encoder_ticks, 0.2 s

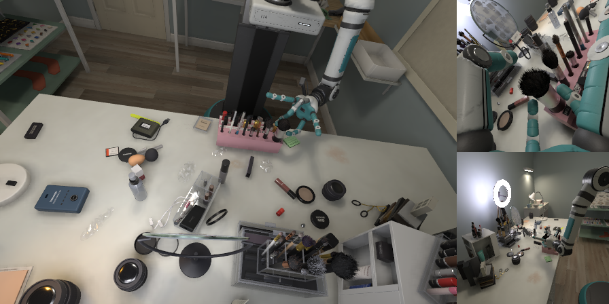R joints -30 63 104 -103 79 -14, 639 56 154, 70 -70 -14, -11 9 -99, 77, tips 0 -46 146, 111 -36 131, 28 37 147, -27 38 147, -113 -36 129. Torso joints 720. Base. Camera 1191 -197 661, -60 8 -80, -6 99 14
1709,2761,3231,876,2944,1892,77,0,-46,146,111,-36,131,28,37,147,-27,38,147,-113,-36,129,720,0,0,2048

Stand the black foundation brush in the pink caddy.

1684,2735,3279,897,2952,1913,76,0,-46,146,113,-37,129,28,37,146,-28,38,147,-113,-37,129,720,0,0,2048
